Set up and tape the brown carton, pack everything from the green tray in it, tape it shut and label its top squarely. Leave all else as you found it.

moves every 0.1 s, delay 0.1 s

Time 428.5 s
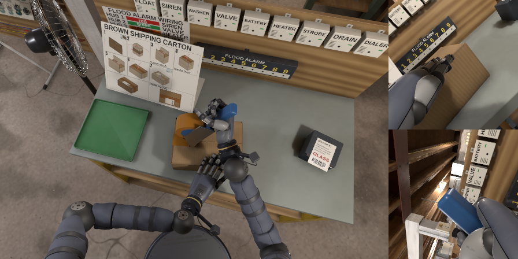C568 R506652339425450544547507588014t515508624i519533579m505541567r490535564l484524584e560714234 L513732297520591536455541421031t556396574i527355595m504344599r482354595l460377585e411693263

R530505499500500503500e515498488 Li500503503r501499497
R530506499500501503500e515498488 Lr500502502
R529506499500501502500m501501497r500502495e515497488 Li500504504
R529506499500500502500m501501496r500502494e516496489 Li500503504m501505506r499498500
R530506499500500502500m501502495e517495489 Li500503504r499501504
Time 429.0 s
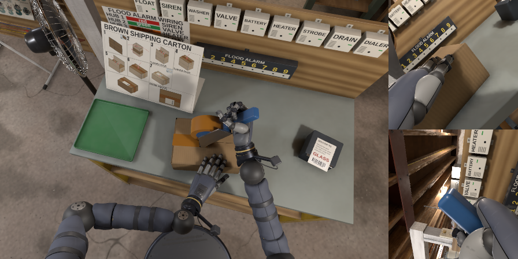C568 R522653338430444544547510588013t515508624i519532579m505540566r491534563l484523584e565714228 L513732297520591536455541421031t556396574i527355595m504344599r483355594l460377585e411693263

R529506499500500502500m500502494r500501493e517495490 Lm501506506
R529506499501500502500r499501492e515494491 Li500505505r500503503
R529506499501500501500m499502494e516494491 L499505500m501506507r500502503
R529506499500500501500e515494491 Li500504505m501506507r500502502
R532507499500500502500e516493490 Li500505505m502507508r500502503
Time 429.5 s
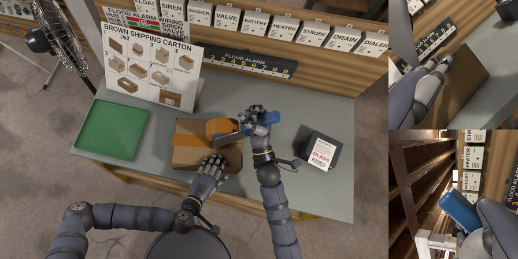C568 R536655337434438543546513588013t515508624i519532579m506539565r491533562l485523584e572711223 L513732297520591536455541421030t556396574i527356596m504345600r482354596l460377585e411693263

R531508499500500502500e516493491
R530507499501500501500e516492492 Lr500501501
R529507499501500501500e517492492 Li500504505m501507507r500502502
R528507499501501501500e516491493 Li500503504r500501501
R528508500500501501500e514492493 Li500504505m501507507r500502502
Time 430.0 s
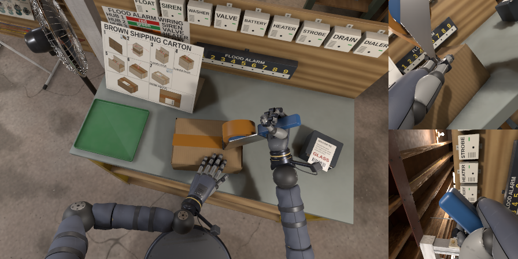C568 R553657335439433543544516588012t515508624i519532579m506539565r491532562l484523584e579708218 L513732297520591536455542421029t556396574i527357597m504346601r482355598l460377585e410693263

R529507500500500501500e515491494 Lr500502501
R528508499501500501500e517489494 Lr500501499
R528508499501500501500m500502499r499504498e517488495 Lr500501499
R528508499500501501500m500504498r499504499e516489495 Lm501506507r500500498
R528508499500501501500r499504500e516489496 Li500503504r500499497
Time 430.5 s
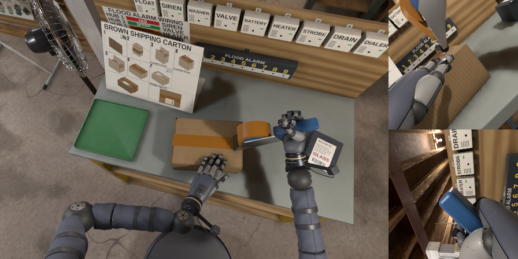C568 R568659334444429543543519588012t515508624i519532579m506539565r491532563l484523584e586704215 L513732297520591537455542421029t556396574i527357597m504347602r482355598l460377585e410693263

R525507499501500501500r499503498e514489498 Lr500499496
R521505500501500503500m499502495r499502496e509493499 Lr499498495
R515506500501500505500m499501494r499501494e503498500 Li499505505r499498495
R508508500501500505500e497502500 Li500506506r500500499
R499506500500500505500e493505501 Li500505505m502507507r500500502
